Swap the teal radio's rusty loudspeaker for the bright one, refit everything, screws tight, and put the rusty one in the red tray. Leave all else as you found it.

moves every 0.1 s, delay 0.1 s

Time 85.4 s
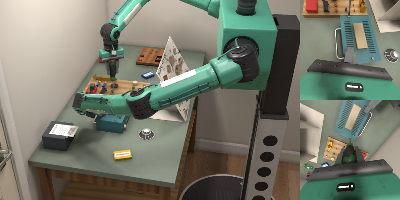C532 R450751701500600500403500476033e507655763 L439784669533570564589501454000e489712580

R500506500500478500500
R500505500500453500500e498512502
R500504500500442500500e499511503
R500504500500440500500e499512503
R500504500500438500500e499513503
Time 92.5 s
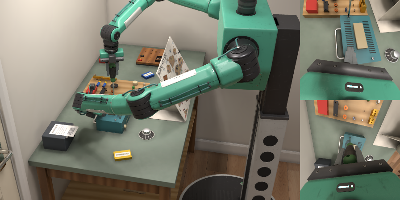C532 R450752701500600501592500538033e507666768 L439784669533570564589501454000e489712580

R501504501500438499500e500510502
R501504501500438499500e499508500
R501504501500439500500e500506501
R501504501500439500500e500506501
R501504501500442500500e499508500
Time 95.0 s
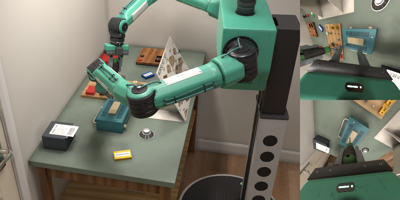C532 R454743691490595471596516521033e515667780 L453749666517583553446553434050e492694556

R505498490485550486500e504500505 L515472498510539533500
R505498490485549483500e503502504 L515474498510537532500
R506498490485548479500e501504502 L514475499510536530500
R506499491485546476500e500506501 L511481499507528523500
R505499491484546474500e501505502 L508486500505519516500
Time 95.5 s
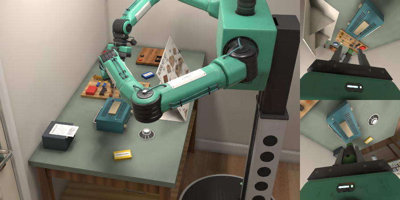C532 R456742686488589456574479436033e517667782 L460736665507580560401510497050e496692547

R505499491484545474500e502504503 L505494500502509508500
R505497491484545474500e503502504
R506497491485544472500e501499501
R506498492486543470500
R506498492488541467500 L501499500
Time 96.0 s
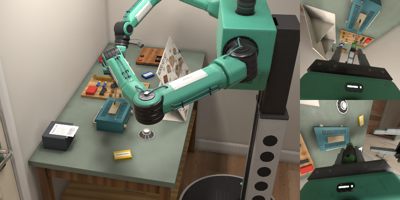C532 R458742681489581442486441420033e518666784 L462734665505579561400500509050e496692546

R506498492488539465500
R506498491488537464500e497502497
R506499492488537463500e496499495
R505497492489537465500e497499496
R505497492489534467500e499501499
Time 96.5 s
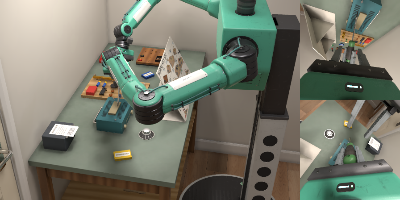C532 R461742677495573432410467471033e517665783 L462733665505579561400500509050e496692546

R504498494491527474500e501509503
R503498497494518483500e501510503
R502499499497509491500
R502499499499503497500
hold
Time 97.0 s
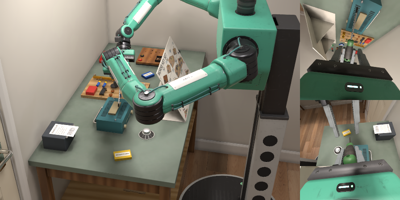C532 R462741675494567426400501509033e518667784 L462733665505579561400500509050e496692546

hold
hold
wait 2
R502498500 L502500499
hold
R502499500 L501499499
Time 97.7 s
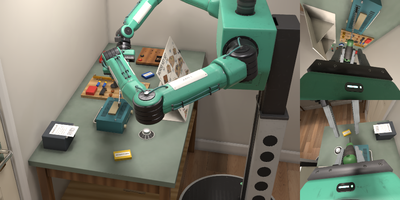C532 R462741675494567426400500508033e518667784 L462734665505579561400500509050e497692546

hold
R501499500500501500500
L502502502
R502499500500500500500 L502508505
R502499500 L503515510
L503520513
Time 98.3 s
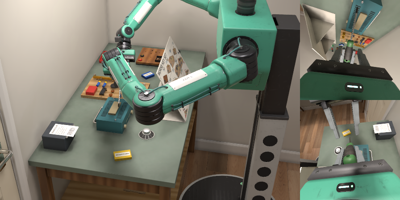C532 R462741675494567426400500509033e518666784 L462736667506579561400500509050e496694548

L503521514
L503518512
L502511507
L502504502
L501500500
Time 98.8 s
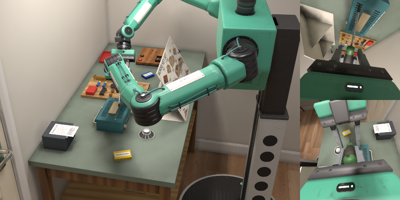C532 R462741675494567426400500509033e518666784 L463745672506579561400500509050e495698552

hold
L501499500501501500460
L501499500501501500460
L501499499500500500460
L502499499500500500473
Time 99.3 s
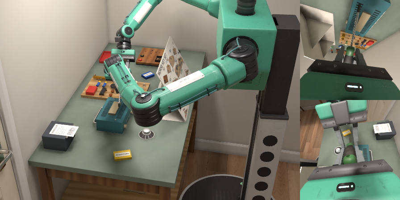C532 R462741675494567426400500509033e518666784 L462745672506579561400500510027e495699552

hold
hold
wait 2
R501499500500500500521
hold
R501499500 L501499500500500501500
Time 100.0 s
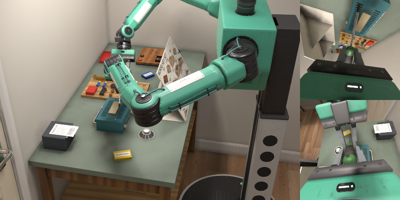C532 R462741675494567426400501509054e518667784 L463745672506579561400500510026e495699552

hold
R502496503 L501498500
R503490510
R503481519
R504473528
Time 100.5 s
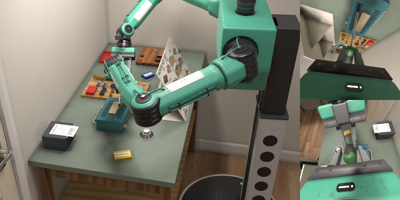C532 R463737679494567426400501509054e521665787 L463745672506579561400500509026e495699552

R504471530 L503502496498498499500
R504477523 L506507490495495499500
R503486513 L511515479491491498500
R502494505 L517523468487487497500e505491486
R501502500501496502468 L520529460484484496500
